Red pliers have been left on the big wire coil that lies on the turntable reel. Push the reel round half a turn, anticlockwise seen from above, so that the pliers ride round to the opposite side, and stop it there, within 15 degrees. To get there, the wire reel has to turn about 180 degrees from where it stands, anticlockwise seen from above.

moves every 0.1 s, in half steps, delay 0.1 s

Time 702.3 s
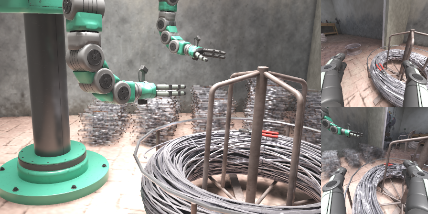C515 R504562544568509573573490433126t500425646i512574647m488574647e445494490 L566546666573515433432508427126t500575645i512426647m488426647e508473723

hold
R501500504499498503500t500506500i500494500m500494500
R501500510499496509500t500512500i500489500m500489500
R500502519500494517500t500511500i500489500m500489500
R501504527498492524500t500509499i500490499m500490499
R504508535497488529500t500507500i500489500m500489500
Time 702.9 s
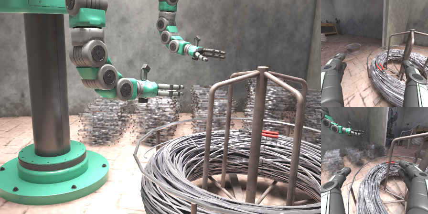C515 R505562547564517575576498435106t500438646i512561647m488561647e448489491 L566546666573515433432508427126t500575645i512426647m488426647e508473723

R504508541497488533500t500506500i500489500m500489500
R505508545494488536500t500506500i500488500m500488500
R507506549491486535500t500506500i500489500m500489500
R505510551487486534500t500507500i500489500m500489500
R504512554485486535500t500508500i500488500m500488500
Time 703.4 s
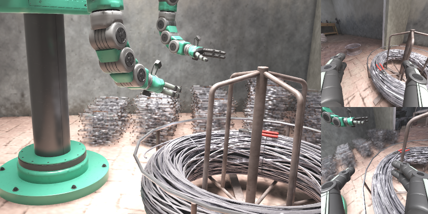C515 R505565559547538580581518444080t500447646i512544647m488544647e460477500 L566546666573515433432508427126t500575645i512426647m488426647e508473723

R505510556482488534500t500509500i500488500m500488500
R507512557479488531500t500509500i500488500m500488500
R506512559477488530500t500509500i500488500m500488500
R509514561473490526500t500509500i500494500m500494500
R511514562471490525500t500511500i500494500m500494500
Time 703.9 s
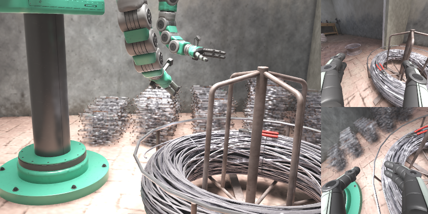C515 R506569573526560575580530448052t500459646i512528647m488528647e472467515 L566546666573515433432508427126t500575645i512426647m488426647e508473723

R510516564470490523500t500512500i500496500m500496500
R509520567467492520500i500499500m500499500
R510522569465494515500t500507498i500493498m500493498
R511524573462496512500t500503500i500499500m500499500
R513526572460498508500t500504499i500497499m500497499
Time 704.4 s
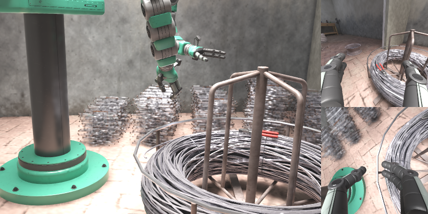C515 R508575589509582556578529445032t500473645i512522646m488522646e484457544 L566546666573515433432508427126t500575645i512426647m488426647e508473723

R515528571461500503500t500511497i500493498m500493498
R515532573461502499500t500501500i500499500m500499500
R515534567464504494500i500503501m500503501
R514532557471506489500t500496502
R513530548474506488500
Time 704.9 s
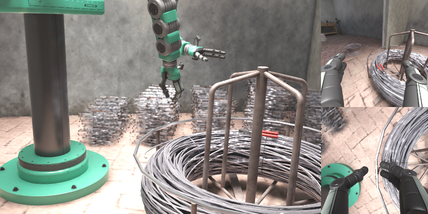C515 R512583607509596527577510437028t500476645i512521646m488521646e488455580 L566546666573515433432508427126t500575645i512426647m488426647e508473723

R512528538478506487500
R510524528483506487500
R507522521488506489500
R507522521490506489500
R507524521490506489500
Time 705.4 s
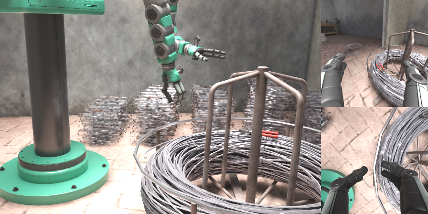C515 R516589615520597511574492433030t500476646i512523647m488523647e486460601 L566546666573515433432508427126t500575645i512426647m488426647e508473723

R512532523488508483500
R521544529487512475500
R523556530489516470500e464576566
R527558522492518467500
R528556513497516467500
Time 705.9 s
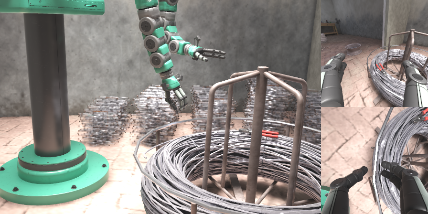C515 R521600622539592500563473427030t500476646i512523647m488523647e480472616 L566546666573515433432508427126t500575645i512426647m488426647e508473723

R530550506501512472500
R524550502502508482500
R527546497
R520538495
R513524495
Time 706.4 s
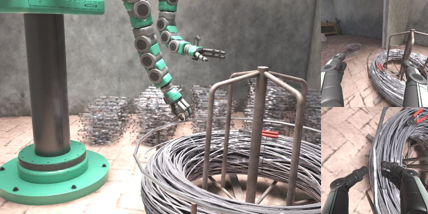C515 R529612623553585496552464423030t500476646i512523647m488523647e475492620 L566546666573515433432508427126t500575645i512426647m488426647e508473723

R509510497
hold
hold
R499502498
hold
hold
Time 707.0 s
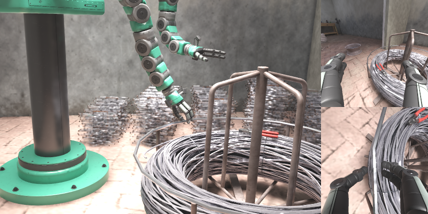C515 R530614622553585496552464423030t500476646i512523647m488523647e474496619 L566546666573515433432508427126t500575645i512426647m488426647e508473723

Rt500504500i500496500m500496500
Rt500505500i500495500m500495500
R498502501t500505500i500495500m500495500
Rt500505500i500495500m500495500
Rt500505500i500495500m500495500
Rt500505500i500495500m500495500
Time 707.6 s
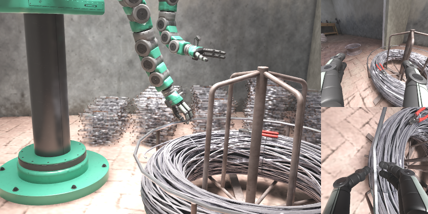C515 R530615622553585496552464423016t500483646i512517647m488517647e474496619 L566546666573515433432508427126t500575645i512426647m488426647e508473723

Rt500505500i500495500m500495500
Rt500505500i500495500m500495500
Rt500501500i500495500m500495500
Ri500499500m500495500
Rt500503499i500498499m500499499
R500500500t500514494i500491496m500493496
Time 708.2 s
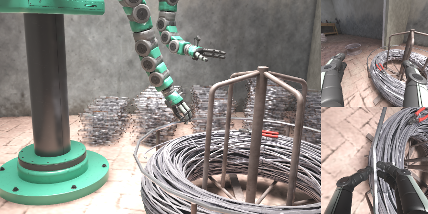C515 R530615622553585496552464423007t500487646i512512647m488510646e474496619 L566546666573515433432508427126t500575645i512426647m488426647e508473723

Rt500522489i500484493m500486493
Rt500526485i500480490m500481491
Rt500525486
Rm500483492
hold
R498498501
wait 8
R497500499 Lt500496500i500504500m500504500
Lt500490500i500510500m500510500
R494500496500498500500 Lt500488500i500512500m500512500
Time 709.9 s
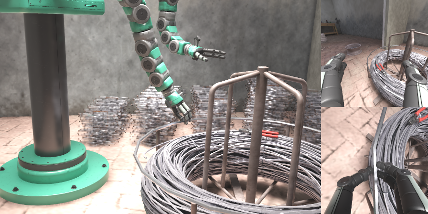C515 R530615622553584496552464423004t500489645i512511646m488509646e474496619 L566546666573515433432508427126t500573646i512429647m488429647e508473723

R490500495 Lt500490500i500511500m500511500
R486502490498496501500 Lt500492500i500511500m500511500
R481502488496496501500 Lt500494500i500511500m500511500
R473502484496496499500 L500500500t500494500i500511500m500511500
R469502479496494499500 Lt500494500i500511500m500511500
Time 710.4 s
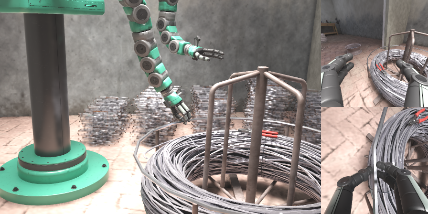C515 R528615621554584496554462425004t500489645i512511646m488509646e474496617 L566546666573515433432508427094t500558646i512447647m488447647e508473723

R463502475496492501500 L499504498506504498500t500493500i500511500m500511500
R460500472494490502500 L499508496511506494500t500492500i500511500m500511500
R457502469492490501500 L496514495516510492500t500492500i500512500m500512500
R456500467492490501500 L495520491522514490500t500491500i500512500m500512500
R454500461492488501500 L495526491526518489500t500491500i500512500m500512500
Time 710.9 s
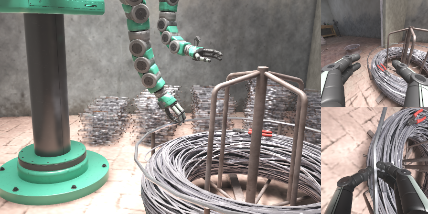C515 R521615617555583497558458430004t500489645i512512646m488509646e473495613 L565547665570517431429516431070t500548646i512461647m488461647e508473723

R454500459492488501500 L494528489529520487500t500491500i500512500m500512500
R452500453489488500500 L496528489529520486500t500490500i500511500m500511500
R450500448489486500500 L495528487531518485500t500488500i500506500m500506500
R448500442487484500500 L495530487531518487500t500487500i500504500m500504500
R446500437487484500500m500482491 L493532486531520487500
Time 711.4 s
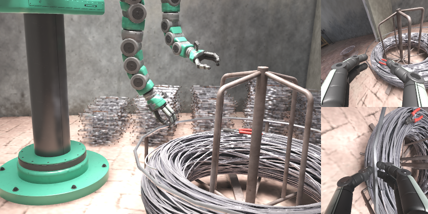C515 R510615607557582497565453441004t500489645i512512646m488509646e470495606 L564555662561527425423540451039t500534646i512478647m488478647e511474722

R446500430485486501500 L495532485529520487500t500494498i500506498m500506498
R445500424484486503500 L495534485529520487500t500497500i500501500m500501500
R445500416485484505500 L495534485531520485500t500495499i500503499m500503499
R446500409483484506500 L495532487531518485500t500490497i500506498m500506498
R447500400483484506500 L497534484531518487500t500499500i500499500m500499500
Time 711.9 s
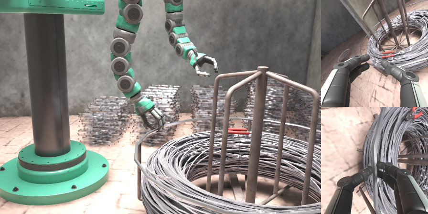C515 R497615590556582496573448457004t500489645i512512646m488509647e468495594 L562563658552540424423560479025t500523645i512481646m488481646e514474717

R450498395481484507500 L497534484531520487500i500497501m500497501
R454498389480484505500 L498534482531520485500t500504502
R459496383480482505500 L498536484531518485500
R465496377480482505500 L498536484529518487500
R471496370479480505500t500524487i500483493 L498536484529520487500i500499500m500499500
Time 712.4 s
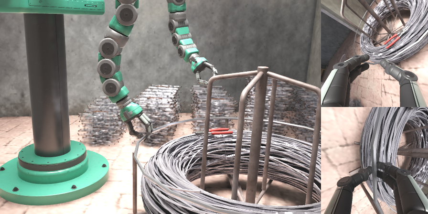C515 R484616565554584493581446477003t500489645i512510645m488508646e467497568 L561573654545554429431572510024t500522646i512480647m488480647e518474709

R477494364476480504500 L499538485531520487500
R484494359476478504500 L500536483531520485500
R493492356477478502500 L500536483531518485500
R501492353477478502500 L500538483531518487500
R512490356477478502500 L502536482531518487500
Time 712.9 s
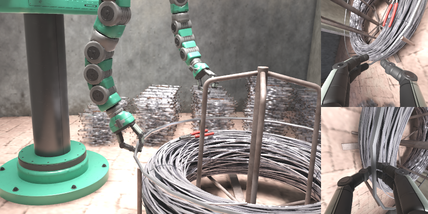C515 R479616531553584488585447503000t500490645i512505644m488506646e459497532 L561583650541566437445573541025t500522646i512480647m488480647e520475699

R521490361477478502500 L505536483531520487500
R527490374479476501500 L505536483531520485500
R529488386480478505500 L505536483531518485500
R531488402483478506500 L505536485531518485500
R532488417486480507500 L510534486531518487500
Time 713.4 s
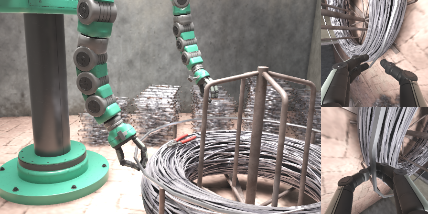C515 R486617494554583483582453532000t500491645i512501643m488507646e450496503 L562594645540577451466562570025t500522646i512480647m488480647e522479682

R530486428487482507500 L511534483531520487500
R530486436487482507500 L509536484531520485500
R526486448489484506500 L512536487531518485500
R526484455491486505500 L514536486531518485500
R520486465493490505500 L517534488525514487500
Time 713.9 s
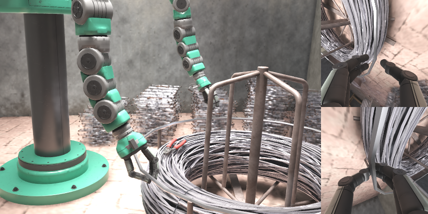C515 R494617476552584484578461549000t500490645i512499642m488507646e449496494 L565604642543583465488544589025t500522646i512480647m488480647e521485666

R516486473494492502500 L517534488520512491500
R513486483494494502500 L521536488513506493500
R509486488496496501500 L522538486
R504486494498498501500 L515532488
R501486497498498501500 L510518492
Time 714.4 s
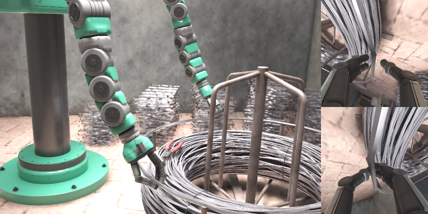C515 R498617470551584484575464555000t500490645i512499642m488507646e448497491 L570613639545585472497533594025t500522646i512479647m488479647e519495659

L505508496
hold
hold
hold
hold
hold
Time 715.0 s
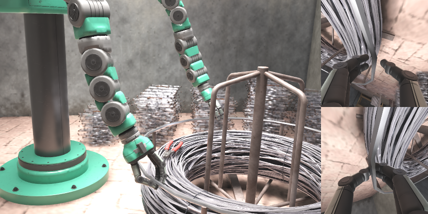C515 R498617470551584484575465556000t500490645i512499642m488507646e448497491 L571615638546584472497533594025t500522646i512479647m488479647e519496659

L498502501t500494500i500505500m500505500
L496502501
L496502499t500494500i500505500m500505500
L497502499500502500500t500494500i500505500m500505500
L497502499t500494500i500505500m500505500
Lt500494500i500505500m500505500
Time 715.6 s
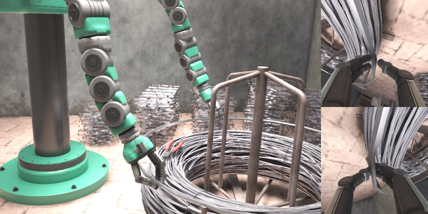C515 R498617470551584484575465556000t500490645i512499642m488507646e448497491 L570615638546584472497533594010t500513646i512487647m488486647e519496659

Lt500497500i500505500m500500499
Lt500500499i500505500m500500499
Lt500498499i500501500m500502499
Lt500488495i500506497m500510497
L498500501t500479490i500513493m500516494
Lt500474485i500518490m500521491
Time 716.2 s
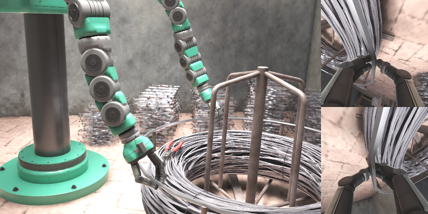C515 R498617470551584484575465556000t500490645i512499642m488507646e448497491 L570616638546584472497533594004t500510646i512491646m488487646e519497659

Li500517491
Lt500476486m500521491
R500500500500500500500 Li500516492
hold
Rt500523487i500493496m500483491
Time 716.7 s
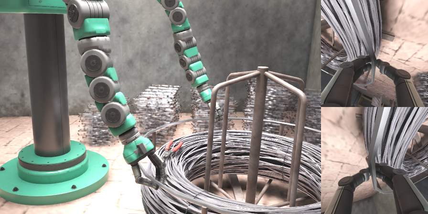C515 R498618470552584484575464556000t500492644i512499641m488506646e448498491 L570616638546584472498533594003t500509645i512492646m488487646e519497658

hold
Rt500521488
R500500500500500500500
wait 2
Rt500519489
R500500500500500500500
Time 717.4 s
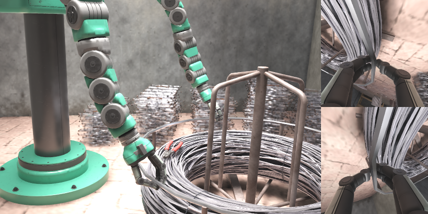C515 R499618470552584485574464556000t500494643i512499641m488505645e447499491 L570616638546584472498533594003t500509645i512492646m488487646e519497658

Ri500494497
Rt500518489
hold
Rt500514491i500495497m500487494
Rt500505497i500499499m500495498
R498496501t500497500i500503500m500501500 L498498501
R492480503499502503500t500497500i500504501 L496498499500498500500
R484460503t500497500i500504501m500502500 L491498499
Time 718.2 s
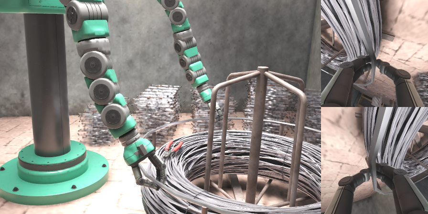C515 R499618470552584485574464557000t500492643i512500641m488504645e447499491 L570616638546584472498533594003t500509645i512492646m488487646e518497658

R471446502t500500499i500504501m500500499 L484498497499496503500
R456440501t500504497i500502499m500503499 L477498495497496503500
R447434493t500494499i500510500m500511500 L466498495497494503500
R433436485t500485501i500519503m500517501 L459498493496492501500
R427434473t500480501i500523503m500520501 L452498490494492502500
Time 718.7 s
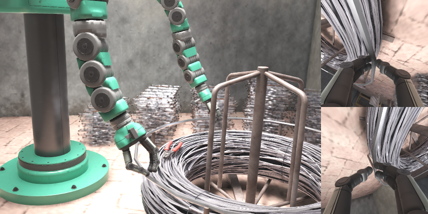C515 R490602468552584483575465556011t500484644i512512644m488513645e445480486 L567616637547584472493535593002t500509645i512493645m488487647e516496655

R424438465t500480501i500522502m500521501 L449498488493492505500
R423440457i500516501m500516501 L444498486493490505500
R424446453 L439496483493488505500
R422448447m500504500 L436496480491486505500
R421454445 L431498478489486506500
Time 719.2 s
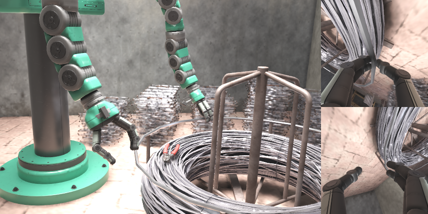C515 R471586458552584483575465556058t500462645i512537647m488537647e426463472 L555616634548583472484540590002t500509645i512493645m488487647e511495650

R431460448 L427496473489484504500
R445464452 L423496468489484506500
R459474462 L419496463487484507500
R470484475 L417496457486482507500
R483492489 L412496450484482510500
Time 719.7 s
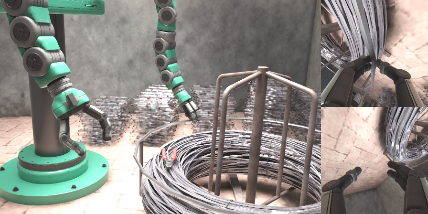C515 R456577446551584484575465556059t500461645i512538647m488538647e411455462 L537616627549582471469548582002t500509645i512493646m488487647e504496641

L410496443485484512500
L407496435488484513500
R500502500 L404494428486482514500
L405494417486482514500
L405494411484482514500
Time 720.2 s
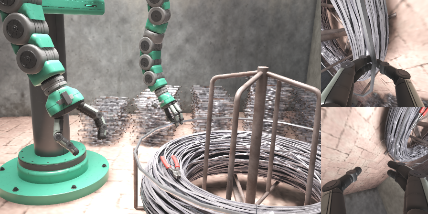C515 R454576445551584484575465556059t500461645i512538647m488538647e411455462 L515617612546583469451553569000t500509645i512494645m488490646e493497623

L406492402484480514500
L409492392481480513500
L414490382481480513500
L418490372479478514500
L427488367479478512500
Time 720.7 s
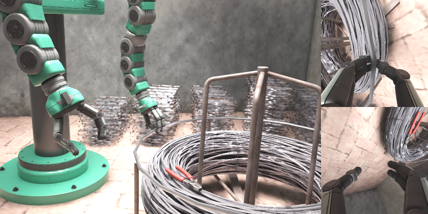C515 R454576445551584484575465556059t500461645i512538647m488538647e411455462 L496617589543584466435555553000t500507644i512494645m488493645e476498601

L437488365479478512500
L449488368481478513500i500515492m500512494
L460486374483478512500
R500500500 L471486387488480513500
L479486399489482512500
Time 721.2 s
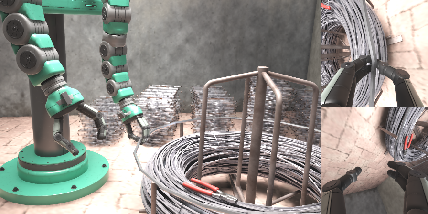C515 R454576445551584484575465556059t500461645i512538647m488538647e411455462 L481618552542582462420553527000t500506644i512493646m488497644e452497574

R498500501 L486484412489482512500
L489484421491482512500
L494484434493484509500
L494484443494486506500
L497484455494490506500
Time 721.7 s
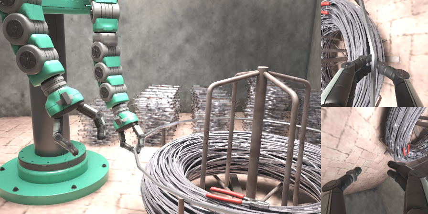C515 R454576445551584484575465556059t500461645i512538647m488538647e411455462 L478618530540584463412546511000t500506644i512493647m488498643e445497565

L497484463496492506500
R502500499 L498484475495494504500
L496486482497494503500
L497486491
L496484495
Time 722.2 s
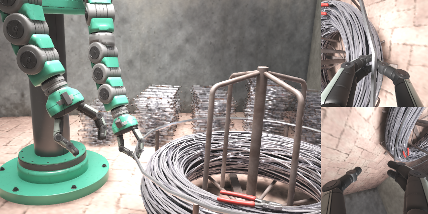C515 R454576445551584484575465556059t500461645i512538647m488538647e411455462 L479618522539585463410543503000t500506644i512492647m488498643e442498563

hold
hold
L500500500500500500500
hold
Lt500480488i500517491m500510495
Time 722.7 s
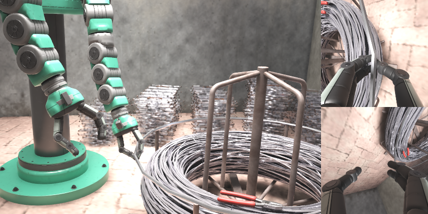C515 R454576445551584484575465556059t500461645i512538647m488538647e411455462 L479618522539585464410543503000t500504643i512494646m488499643e441499563

Lt500481489i500517491
L500500500500500500500
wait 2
Li500516492m500509495
Lt500486491i500513494m500507496
Lt500495497i500505498m500502499
Lt500502500i500499500m500498500
Lt500503500i500499500m500498500
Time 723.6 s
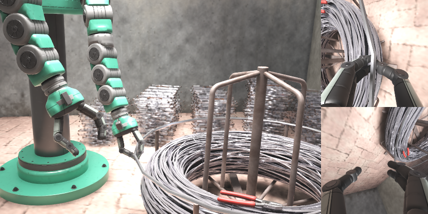C515 R454576445551584484575465556059t500461645i512538647m488538647e411455462 L479619522539585464410543503000t500504643i512494646m488497643e441499563

Lt500503499i500498499m500497500
Lt500503499i500498499m500496500
Lt500506500i500495500m500493501
Lt500513502i500488501m500486503
Lt500518502i500480500m500481503
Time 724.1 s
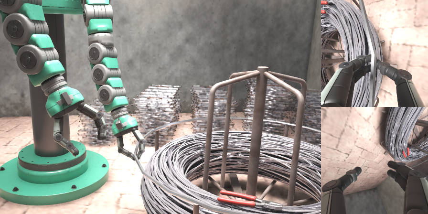C515 R454576445551584484575465556059t500461645i512538647m488538647e411455462 L479618522539585464410543503003t500510643i512489646m488492644e441499563

Lt500520502i500480500m500479502
Lt500520501i500481500m500479501
Lt500515501m500485501
Lm500491500
hold
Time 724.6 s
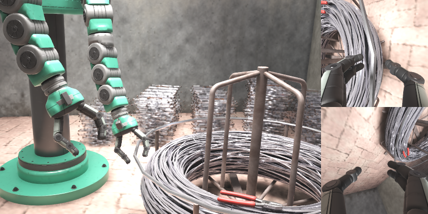C515 R454576445551584484575465556059t500461645i512538647m488538647e411455462 L479618522539585464410543503053t500536645i512465646m488466647e441499563

L498498501t500501500
L493482505498500501500
L487460507
L481444513497502499500
L476438523
